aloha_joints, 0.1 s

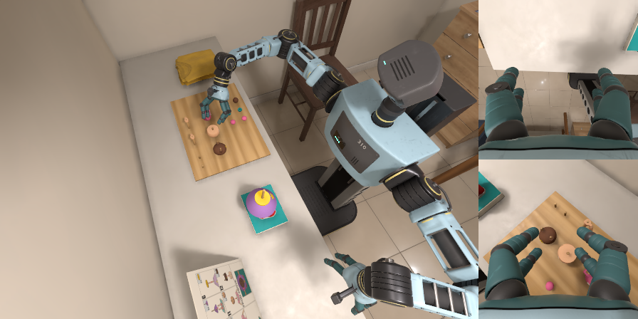R joints 121 87 -111 102 -66 63 -120, 514 -356 165, 48 45 -75, 68 -74 -1, 54, tips 19 -36 131, 19 35 131, -19 35 131, -19 -35 131. L joints 123 80 -95 113 -74 113 -54, 377 361 211, 0 0 -100, 0 -100 0, 112, tips 19 66 131, 19 -66 131, -19 -66 131, -19 66 131. Torso joints 581. Base. Camera 635 244 945, -16 -43 -89, -92 39 -2
[2.145, 1.400, -1.662, 1.971, -1.283, 1.965, -0.946, 1.00, 0.019, 0.066, 0.131, 0.019, -0.066, 0.131, -0.019, -0.066, 0.131, -0.019, 0.066, 0.131, 2.103, 1.518, -1.932, 1.787, -1.154, 1.101, -2.099, 0.49, 0.019, -0.036, 0.131, 0.019, 0.035, 0.131, -0.019, 0.035, 0.131, -0.019, -0.035, 0.131, 0.581, 0.000, 0.000, 0.000]

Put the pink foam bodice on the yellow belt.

[2.145, 1.400, -1.662, 1.971, -1.283, 1.965, -0.946, 1.00, 0.019, 0.066, 0.131, 0.019, -0.066, 0.131, -0.019, -0.066, 0.131, -0.019, 0.066, 0.131, 2.028, 1.452, -1.954, 1.497, -1.025, 1.206, -2.463, 0.50, 0.019, -0.036, 0.131, 0.019, 0.036, 0.131, -0.019, 0.035, 0.131, -0.019, -0.035, 0.131, 0.581, 0.000, 0.000, 0.000]
